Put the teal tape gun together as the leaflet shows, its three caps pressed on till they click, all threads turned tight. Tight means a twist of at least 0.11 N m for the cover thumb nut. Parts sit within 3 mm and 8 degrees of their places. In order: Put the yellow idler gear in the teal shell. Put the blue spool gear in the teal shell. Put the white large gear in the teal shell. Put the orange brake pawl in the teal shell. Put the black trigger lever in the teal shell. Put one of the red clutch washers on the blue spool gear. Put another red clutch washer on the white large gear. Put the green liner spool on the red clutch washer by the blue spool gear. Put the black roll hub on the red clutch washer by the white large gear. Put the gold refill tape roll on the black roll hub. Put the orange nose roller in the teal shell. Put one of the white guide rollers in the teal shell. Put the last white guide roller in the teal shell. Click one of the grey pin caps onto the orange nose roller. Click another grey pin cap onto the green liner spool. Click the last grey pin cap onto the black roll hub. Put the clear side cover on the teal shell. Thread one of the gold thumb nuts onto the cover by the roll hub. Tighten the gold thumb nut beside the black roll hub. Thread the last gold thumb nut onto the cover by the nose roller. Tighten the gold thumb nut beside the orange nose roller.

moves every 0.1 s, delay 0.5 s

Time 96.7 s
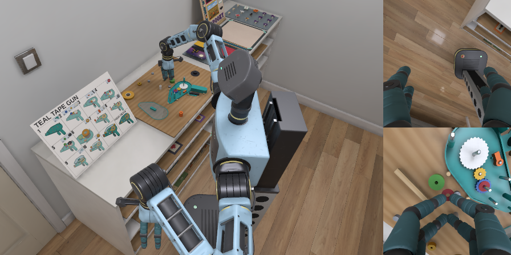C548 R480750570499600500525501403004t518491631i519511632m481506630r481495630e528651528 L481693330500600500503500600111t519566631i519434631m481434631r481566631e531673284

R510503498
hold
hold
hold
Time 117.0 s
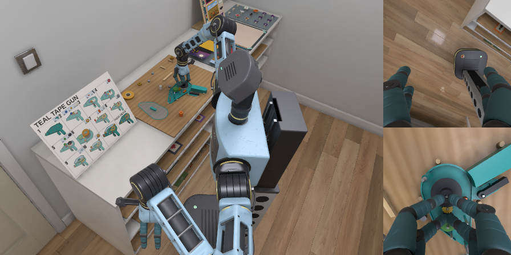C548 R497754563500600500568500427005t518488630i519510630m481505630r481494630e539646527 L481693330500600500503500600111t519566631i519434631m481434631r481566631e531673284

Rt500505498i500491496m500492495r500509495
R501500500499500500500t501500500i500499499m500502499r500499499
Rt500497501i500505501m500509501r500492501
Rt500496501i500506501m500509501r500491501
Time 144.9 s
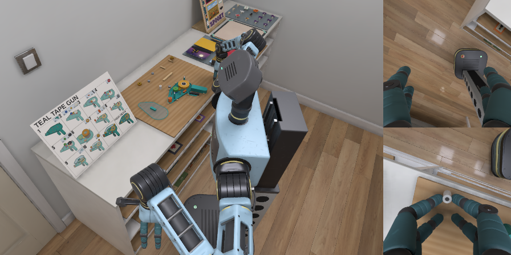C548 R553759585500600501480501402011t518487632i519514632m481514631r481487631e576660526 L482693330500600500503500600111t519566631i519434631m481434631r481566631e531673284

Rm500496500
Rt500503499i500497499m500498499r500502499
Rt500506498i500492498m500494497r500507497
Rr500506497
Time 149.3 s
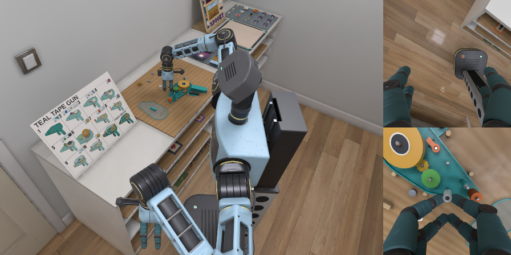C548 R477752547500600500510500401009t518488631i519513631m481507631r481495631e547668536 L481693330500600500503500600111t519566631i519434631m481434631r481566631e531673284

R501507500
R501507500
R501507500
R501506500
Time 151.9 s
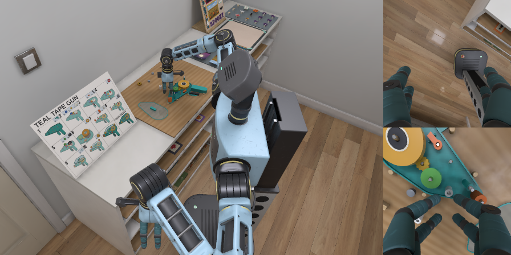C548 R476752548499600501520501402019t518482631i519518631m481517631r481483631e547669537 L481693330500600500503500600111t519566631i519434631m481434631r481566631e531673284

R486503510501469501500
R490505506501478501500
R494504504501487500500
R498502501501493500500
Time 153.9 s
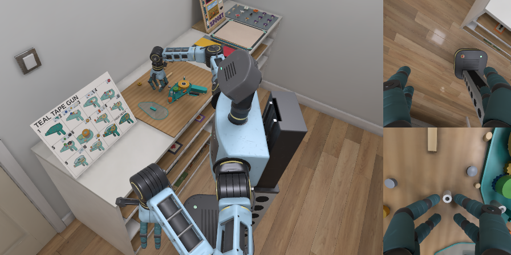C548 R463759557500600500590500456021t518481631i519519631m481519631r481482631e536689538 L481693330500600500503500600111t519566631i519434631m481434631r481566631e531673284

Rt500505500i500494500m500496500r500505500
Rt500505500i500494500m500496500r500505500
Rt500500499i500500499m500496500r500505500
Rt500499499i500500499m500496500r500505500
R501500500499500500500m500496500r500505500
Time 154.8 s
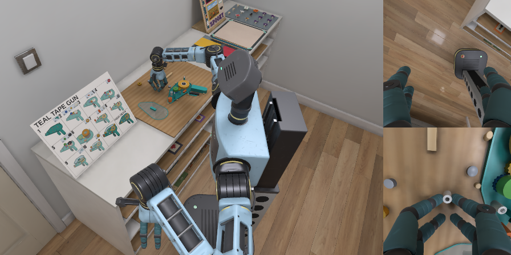C548 R463759557500600501590500456011t518487631i519514632m481511631r481491631e537689538 L481693330500600500503500600111t519566631i519434631m481434631r481566631e531673284

Rt500507497i500489495m500491495r500511494
Rt500510496i500485493m500487492r500516491
Ri500486494m500487493r500515492
Rt500508497r500514493
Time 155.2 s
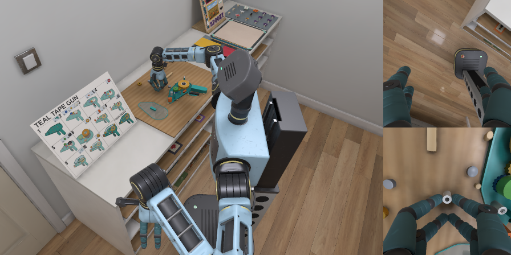C548 R464759557500600500590500456012t518486631i519514631m481508631r481494632e536690538 L481693330500600500503500600111t519566631i519434631m481434631r481566631e531673284

hold
hold
R502492499501499500500
R505484498501496500500
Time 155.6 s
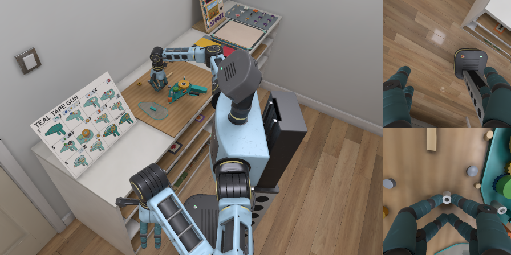C548 R464759557500600500590500456008t518488630i519512630m481507630r481496630e536689538 L481693330500600500503500600111t519566631i519434631m481434631r481566631e531673284

R512477495501490500500
R521474492500483500500
R531475489500474500500e524452499
R540478486499467500500
R546484484499461499500
R550490483499459499500
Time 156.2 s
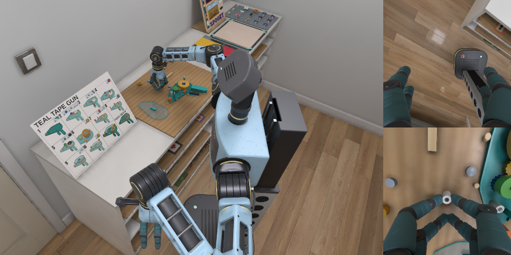C548 R464756557500600501591500458008t518488630i519512630m481507630r481496630e538686538 L481693330500600500503500600111t519566631i519434631m481434631r481566631e531673284

R549495483499459499500
R547500483499461499500
R541504485499465499500
R534508488499471500500
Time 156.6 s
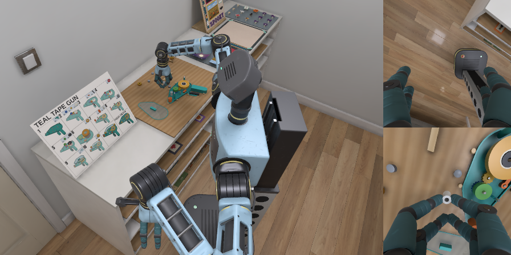C548 R474748553499600501599501487008t518488630i519512630m481507630r481496630e547668537 L481693330500600500503500600111t519566631i519434631m481434631r481566631e531673284

R524510492499480500500
R515511495500488500500
R508508497500494499500
hold
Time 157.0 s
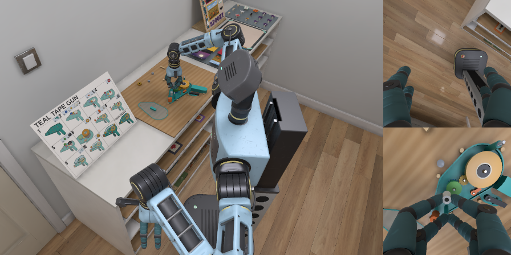C548 R490747547500600501594500533008t518488630i519512630m481507630r481496630e557656531 L481693330500600500503500600111t519566631i519434631m481434631r481566631e531673284

hold
hold
hold
hold
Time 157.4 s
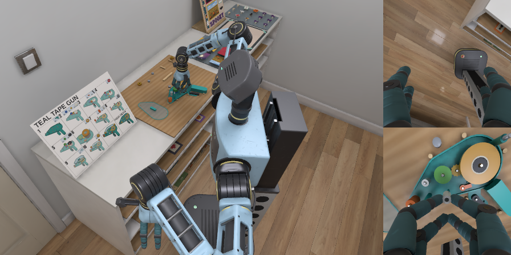C548 R497750545500600501584500554008t518488630i519512630m481507630r481496630e561654530 L481693330500600500503500600111t519566631i519434631m481434631r481566631e531673284

R501500500
R501501501
R502503501
R501505500
R501506500
R501507499
R501507500
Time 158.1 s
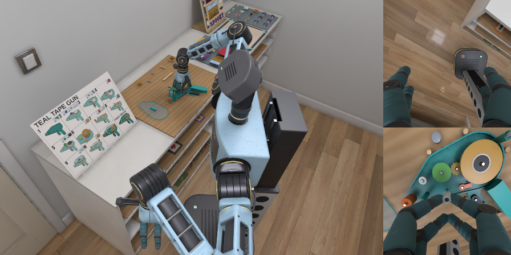C548 R498751544500600500584499555008t518488630i519512630m481507630r481496630e560655530 L481693330500600500503500600111t519566631i519434631m481434631r481566631e531673284

R501507499
R501507500
R501507500
R501506500500500501500
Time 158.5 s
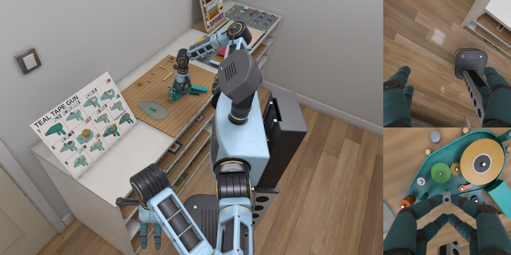C548 R498753545500600500584499555008t518488630i519512630m481507630r481496630e560655530 L481693330500600500503500600111t519566631i519434631m481434631r481566631e531673284

R500506499
R501507499
R501506500
hold
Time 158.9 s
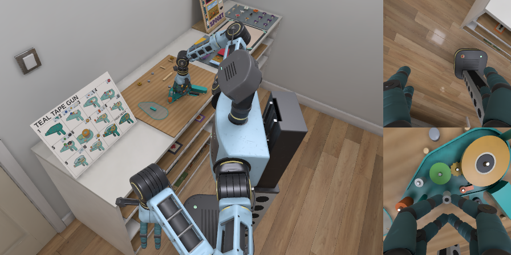C548 R498755545500600500584499555008t518488630i519512630m481507630r481496630e559656531 L481693330500600500503500600111t519566631i519434631m481434631r481566631e531673284

hold
hold
Rt500507498i500491497m500490496r500510495
Rt500502499i500497499m500497499r500504499
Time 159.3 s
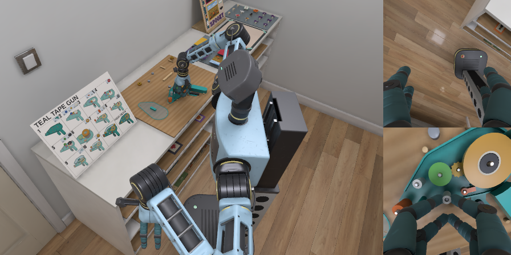C548 R498758545500600500584500555008t518488630i519512630m481507630r481496630e558657532 L481693330500600500503500600111t519566631i519434631m481434631r481566631e531673284

Rt500499500i500501500m500501500r500499500
Rt500497500i500503500m500503500r500497500
Rt500496500i500504500m500504500r500496500
hold
Rt500499500i500501500m500506500r500491500
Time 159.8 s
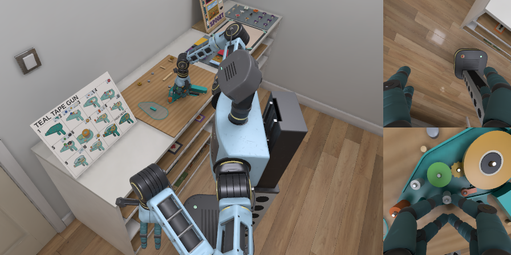C548 R498758545500600500584500555009t518487630i519512631m481507631r481495631e558657532 L481693330500600500503500600111t519566631i519434631m481434631r481566631e531673284

Ri500501500m500506500
R501495499499500499500r500493500
R501488499
R499481501499505499500t500499501
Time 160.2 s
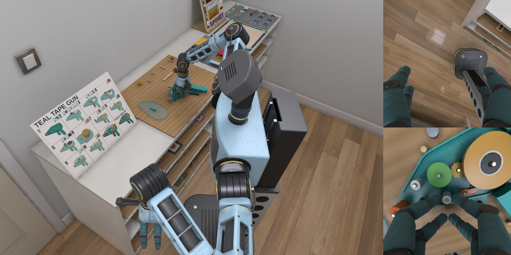C548 R498758545500600500584500555016t518483630i519516631m481511631r481492631e558657532 L481693330500600500503500600111t519566631i519434631m481434631r481566631e531673284

R497478503500514500500
R493479507500526500500t501500500i500498500m500499500r500502500
R491483511500538500500t500504499i500493498m500493498r500508498
R488487514500547500500t500502500i500498500m500498500r500502500e494503503
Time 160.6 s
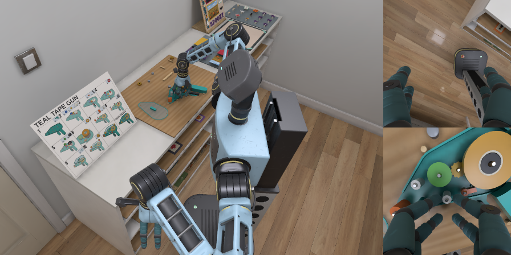C548 R498757545500600500584500555017t518484630i519517631m481516631r481484631e558657531 L481693330500600500503500600111t519566631i519434631m481434631r481566631e531673284

R487491515500552500500t500505499i500494498m500494498r500506498
R486493515501555500500t500501500i500500501m500500501r500501500
R486495515501556500500t500504498i500494498m500494498r500506498
R486496515501557500500t500501500i500500501m500500501r500501500
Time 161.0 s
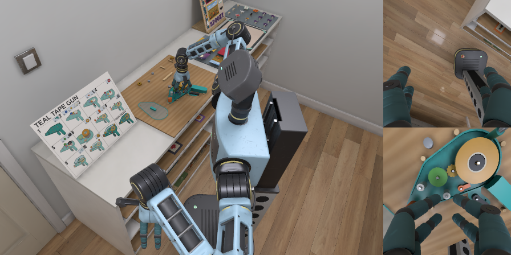C548 R496750547501600499595500532015t519484631i519515631m481515631r481485631e559655531 L481693330500600500503500600111t519566631i519434631m481434631r481566631e531673284

R486497516500557500500t500504499i500495498m500495498r500505498
R486497516500557500500t500499501i500500501m500501501r500499501
R487498516500556500500t500498501i500503501m500503501r500496502
R487499515501556500500m500504502
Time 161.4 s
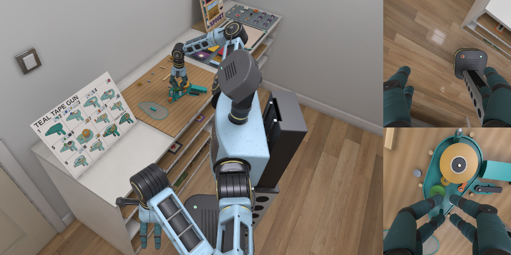C548 R491748552501600500596499471008t519487630i519511630m481511630r481490630e555656532 L481693330500600500503500600111t519566631i519434631m481434631r481566631e531673284

R487500515501557500500
R486501515501557500500i500502501
R486502516501557500500
R487504515501555500500
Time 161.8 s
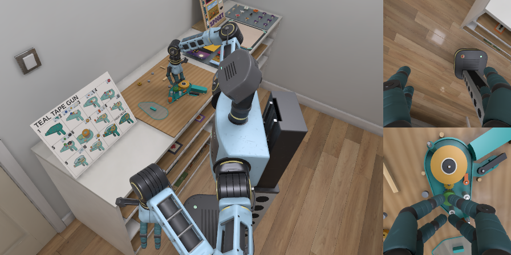C548 R486747557501600499558499418005t519488630i519510630m481510630r481491630e550658534 L481693330500600500503500600111t519566631i519434631m481434631r481566631e531673284

R487505514500552500500e489520505
R489506513500547500500e491521505
R491507511501540500500
R494507508501531500500
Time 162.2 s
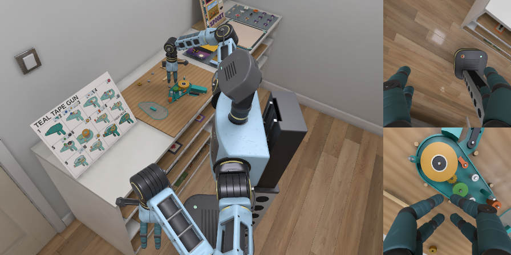C548 R481747563501600500495500400010t519487631i519513631m481513631r481488631e545662535 L481693330500600500503500600111t519566631i519434631m481434631r481566631e531673284

R496508505501521501500
R498507503500512501500
R499504501500506500500
R500501500
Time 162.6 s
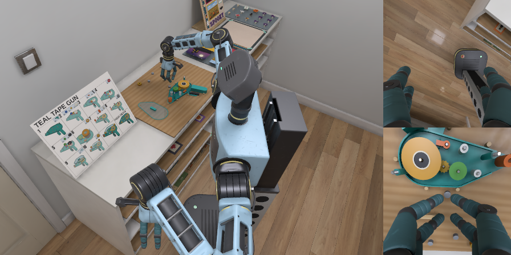C548 R477749567501600499442500418010t519487631i519513631m481513631r481488631e542669537 L481693330500600500503500600111t519566631i519434631m481434631r481566631e531673284

hold
hold
R501507499501500501500
R500514500
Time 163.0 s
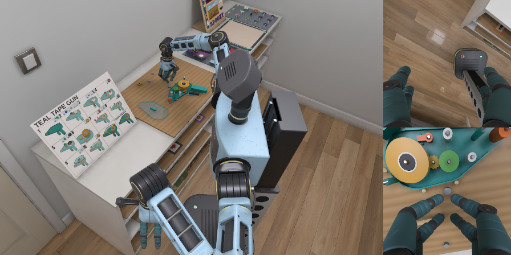C548 R476752569501600499428500431010t519487631i519513631m481513631r481488631e541672537 L481693330500600500503500600111t519566631i519434631m481434631r481566631e531673284

R500518500501500501500
R500517500
R501513500
R501509499
R501505499
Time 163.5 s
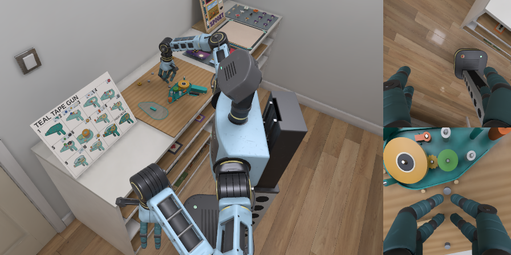C548 R476753569501600500427500431010t519487631i519513631m481513631r481488631e540673538 L481693330500600500503500600111t519566631i519434631m481434631r481566631e531673284

hold
hold
Rt500504500i500495500m500495500r500505500
hold
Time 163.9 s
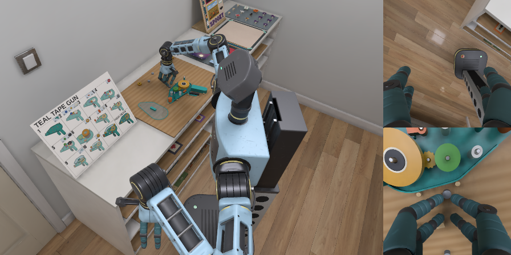C548 R476759569500600500427500431010t519487631i519513631m481513631r481488631e540676538 L481693330500600500503500600111t519566631i519434631m481434631r481566631e531673284

Rt500504500i500494500m500495500r500505500
Rt500499500i500500499m500495500r500505500
Rt500502499i500494497m500496498r500504498
Rt500505498i500490496m500493496r500507496
